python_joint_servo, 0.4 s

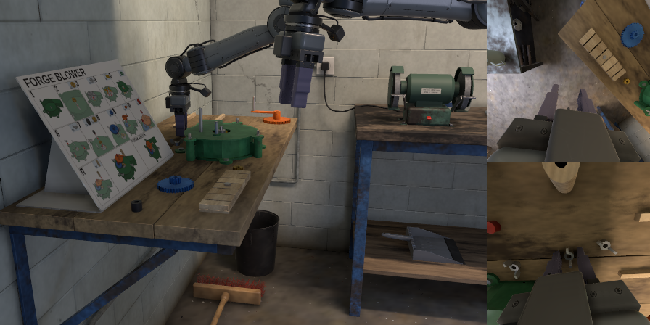R joints 1 -1 33 74 5 -74 -17, 355 -442 867, 0 0 -100, -36 -93 0, 32. L joints -34 7 -7 134 11 -93 4, 260 243 1072, 12 1 -99, 9 -100 0, 39. Torso joints 701. Base. Camera 621 1071 1217, -29 -91 -29, -95 30 0
right.servo_j([0.013, -0.021, 0.569, 1.293, 0.088, -1.288, -0.290])
right.gripper.move(0.032)
left.servo_j([-0.592, 0.130, -0.115, 2.347, 0.194, -1.627, 0.064])
left.gripper.move(0.039)
torso.move(0.701)
base.move(0.000, 0.000, 0.000)

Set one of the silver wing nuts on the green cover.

right.servo_j([0.016, -0.020, 0.570, 1.283, 0.087, -1.278, -0.289])
right.gripper.move(0.000)
